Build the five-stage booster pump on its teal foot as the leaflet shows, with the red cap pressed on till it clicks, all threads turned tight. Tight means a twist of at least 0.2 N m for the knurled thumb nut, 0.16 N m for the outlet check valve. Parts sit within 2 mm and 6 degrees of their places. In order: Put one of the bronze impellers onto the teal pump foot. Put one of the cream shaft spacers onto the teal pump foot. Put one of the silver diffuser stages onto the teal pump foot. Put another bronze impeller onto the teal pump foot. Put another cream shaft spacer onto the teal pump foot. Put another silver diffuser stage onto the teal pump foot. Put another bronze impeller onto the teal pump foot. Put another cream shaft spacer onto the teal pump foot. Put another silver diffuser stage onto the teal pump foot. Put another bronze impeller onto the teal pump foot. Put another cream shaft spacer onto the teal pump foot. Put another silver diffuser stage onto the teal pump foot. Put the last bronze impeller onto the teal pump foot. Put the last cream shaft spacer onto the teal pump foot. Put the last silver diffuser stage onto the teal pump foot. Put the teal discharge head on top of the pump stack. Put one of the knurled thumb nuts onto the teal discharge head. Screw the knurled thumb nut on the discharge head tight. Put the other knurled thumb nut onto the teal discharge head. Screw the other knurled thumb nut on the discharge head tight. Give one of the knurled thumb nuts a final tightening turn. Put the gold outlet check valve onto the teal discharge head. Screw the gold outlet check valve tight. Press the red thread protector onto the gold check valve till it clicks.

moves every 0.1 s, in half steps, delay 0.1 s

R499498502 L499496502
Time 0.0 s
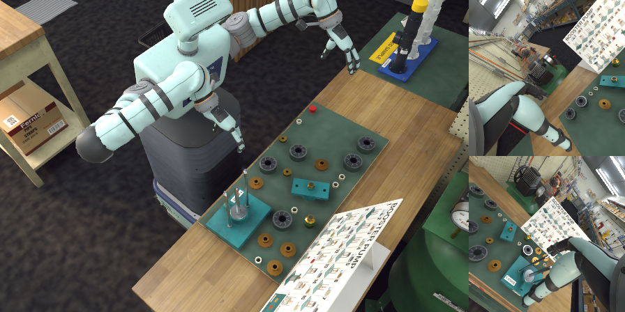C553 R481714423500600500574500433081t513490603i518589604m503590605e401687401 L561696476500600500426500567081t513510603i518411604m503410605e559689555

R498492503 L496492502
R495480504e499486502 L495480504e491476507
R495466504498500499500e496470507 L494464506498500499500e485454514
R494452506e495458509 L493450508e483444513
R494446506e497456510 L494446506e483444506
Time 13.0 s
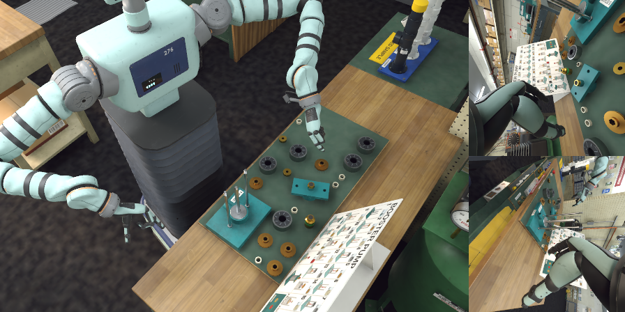C553 R424744368524582448591500542060t513489603i513588604m505537562e323701398 L551743440551585484518508598035t513493605i513428606m505463562e545685539

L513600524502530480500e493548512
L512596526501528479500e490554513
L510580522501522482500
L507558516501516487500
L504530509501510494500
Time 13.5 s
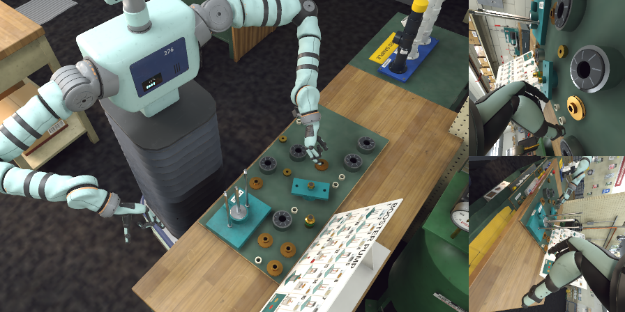C553 R424744368524582448591500542060t513489603i513588604m505537562e323701398 L555769446559575472542501591035t513493605i513428606m505463562e543698542

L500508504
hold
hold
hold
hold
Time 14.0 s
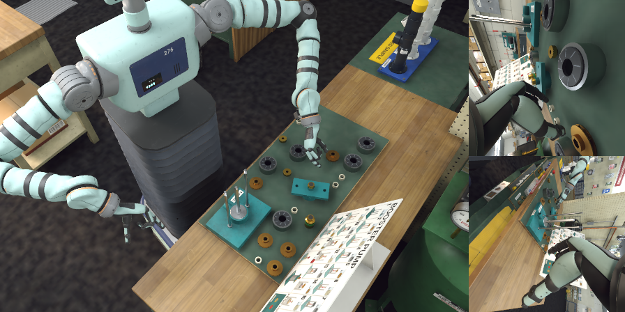C553 R424744368524582448591500542060t513489603i513588604m505537562e323701398 L555771446559575470545500589035t513493605i513428606m505463562e543700542

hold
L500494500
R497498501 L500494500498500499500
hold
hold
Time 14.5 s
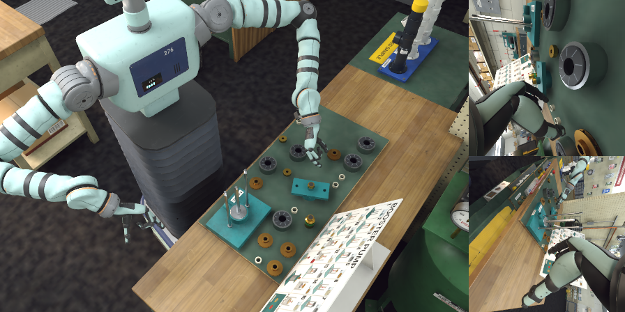C553 R424744367524582448591500542060t513489603i513588604m505537562e323701398 L556771446560574470545500589035t513493605i513428606m505463562e543700542

L510496511500496500500
L523496523500492500500
L536498533500488500500
L545498538500484500500
L540498535501486498500
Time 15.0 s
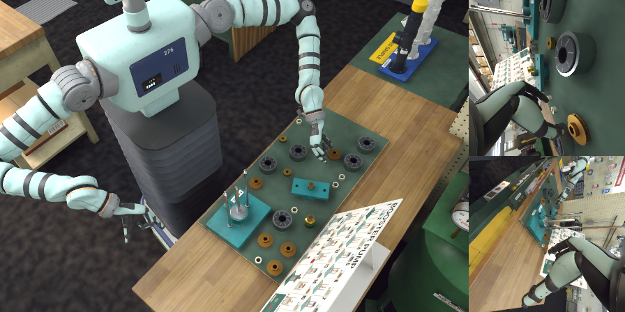C553 R424744367524582448591500542060t513489603i513588604m505537562e323701398 L562771451562575474538500592035t513493605i513428606m505463562e542699545

L527498525501490498500
R499498502 L515496514
hold
L499498502
hold
hold
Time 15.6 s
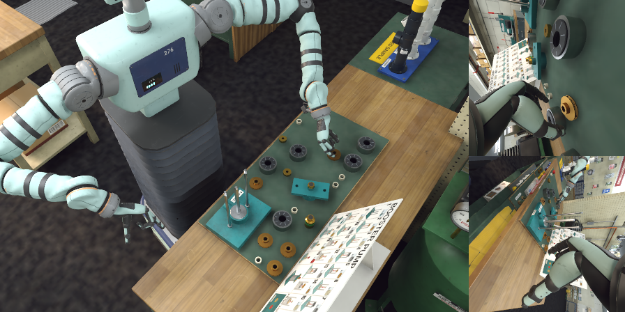C553 R424744368524582448591500542060t513489603i513588604m505537562e323701398 L567771456564574478533499594035t513493605i513428606m505463562e541698548

hold
hold
hold
L497498501
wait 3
L499512502499500502500
L499526502
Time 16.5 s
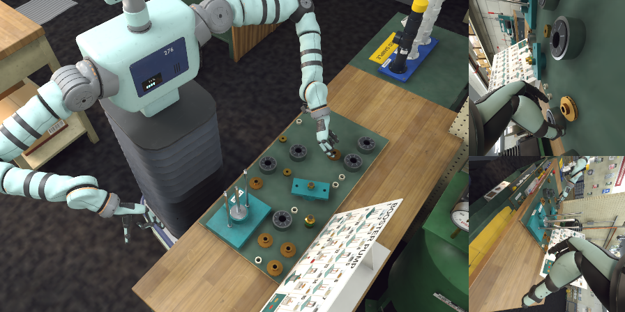C553 R424744368524582448591500542060t513489603i513588604m505537562e323701398 L567772456563574478533499594035t513493605i513428606m505463562e541699548

L499526502
L499522502
L497520501
L498516503
L498508503
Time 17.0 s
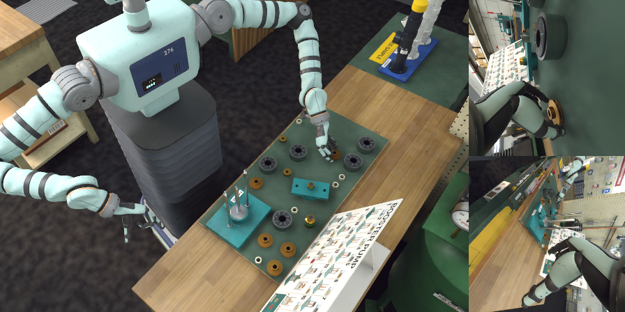C553 R424744368524582448591500542060t513489603i513588604m505537562e323701398 L567779456563575478533500594035t513493605i513428606m505463562e540705548

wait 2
Lt501501500
hold
Li500499500
Lt501498500i500502500
L500498500t501496500i500504500
hold
Lt501496500i501505500
Lt501495500i501505500
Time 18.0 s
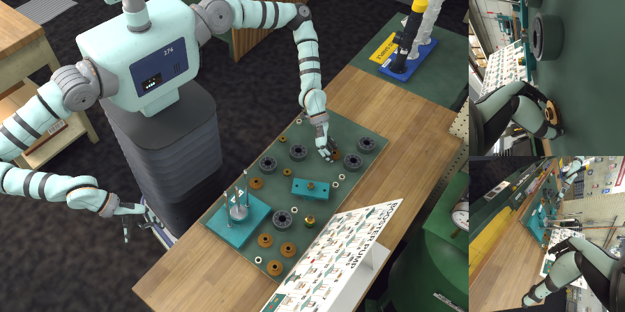C553 R424744368524582448591500542060t513489603i513588604m505537562e323701398 L567780456563575478533500594033t512492605i512430605m505463562e539706548

hold
Lt501496500i501505500
Lt500496500i500505500
Li500505500
Lt501497500i501504500
Lt501491499i501510499m500500498
Lt502484498i502516497m500500497
Lt502484497i502517496
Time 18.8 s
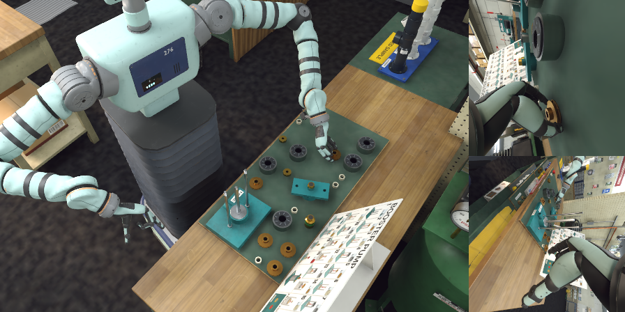C553 R424744368524582448591500542060t513489603i513588604m505537562e323701398 L567779456563575478533500594027t512488605i512434606m505463562e539706548

Lt502482497i502518496m500500497
hold
Lm500500497
Lt502485497i502514497
Lt502490499i502509499m500500497
Lt501492499i501507499
L499498502t501490499i501508499m500500498
L499494502t501488499i501510499m500499498
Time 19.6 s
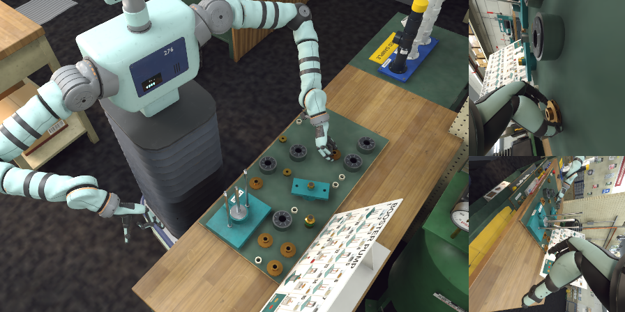C553 R424744368524582448591500542060t513489603i513588604m505537562e323701398 L567779456563575478533500594025t512488604i513436605m505463555e539706548

L499480502t501490499i501509499
L494460499t501491499i501508499
L469446489500502500500t501492499i501509499
L442442480500504500500t501491499i501510499
L423446473500506500500t501489498i501512498
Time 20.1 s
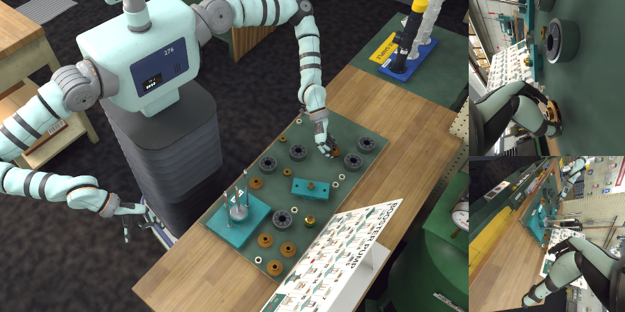C553 R424744368524582448591500542060t513489603i513588604m505537562e323701398 L564772455563575478533500594026t513487605i513435605m505462553e541700548

L411452466500506500500t501487498i501513498
L408458464500506500500t500485497i501515497
L408458464498506499500t501484497i502516497e508510467
L409456465498506499500t501482497i502518496
L409456465499508502500
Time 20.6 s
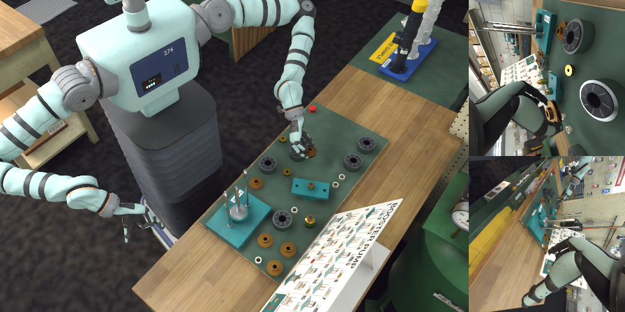C553 R424744368524582448591500542060t513489603i513588604m505537562e323701398 L541760446562574475538500592025t513487604i513436605m505462553e542700543

L408458466501508503500
L408458466500506500500
L408458464500506500500
L408456464500508500500
L408456466500508500500e491524409
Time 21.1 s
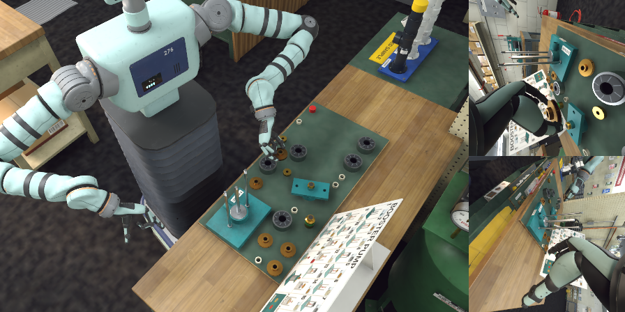C553 R424744368524582448591500542060t513489603i513588604m505537562e323701398 L516749435560575471544500590025t513487605i513436605m505462553e543707528

L408458466500506500500e485520400
L409458465500506500500
L409456465500506500500
L411456461500506500500
L420456455497508501500
